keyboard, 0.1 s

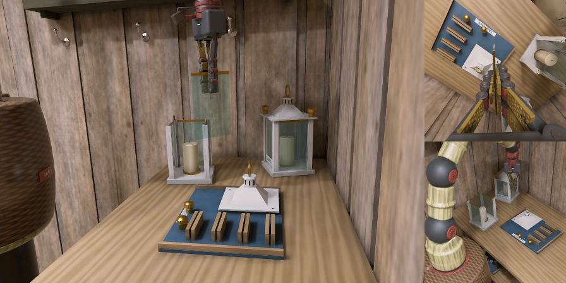R -4 50 860, 1 100 -1, -46 1 89, 2. Base. Camera 365, -1 22 97, 100 4 0

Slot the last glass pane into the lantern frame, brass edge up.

> a9 r5 w18 e4 x2
